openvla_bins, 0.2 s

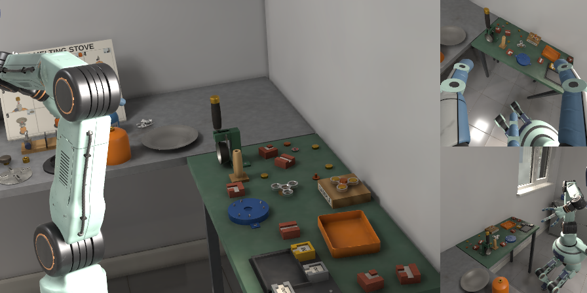R -294 -75 1794, 73 37 57, 34 54 -77, 142, tips 0 -82 147, 71 41 147, -71 41 147. Base. Camera 1050, -9 -89 -44

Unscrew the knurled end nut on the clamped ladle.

128 128 128 128 128 128 255 128 128 128 128 128 128 128 128 128 173 148 117
